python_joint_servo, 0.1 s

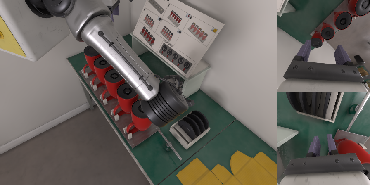R joints -32 56 -6 97 36 -60 116, 221 -557 946, 1 -21 -98, -99 13 -4, 24. L joints 94 -2 -107 94 94 -72 -169, 422 -119 1252, 0 0 -100, -99 -12 0, 71. Torso joints 644. Base. Camera -322 -588 1691, 58 25 -78, 40 -92 0
right.servo_j([-0.556, 0.986, -0.104, 1.689, 0.634, -1.045, 2.019])
right.gripper.move(0.024)
left.servo_j([1.647, -0.030, -1.871, 1.634, 1.633, -1.264, -2.948])
left.gripper.move(0.071)
torso.move(0.644)
base.move(0.000, 0.000, 0.000)

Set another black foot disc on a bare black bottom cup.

right.servo_j([-0.516, 0.955, -0.040, 1.501, 0.725, -1.083, 2.086])
left.servo_j([1.648, -0.030, -1.871, 1.634, 1.633, -1.265, -2.948])
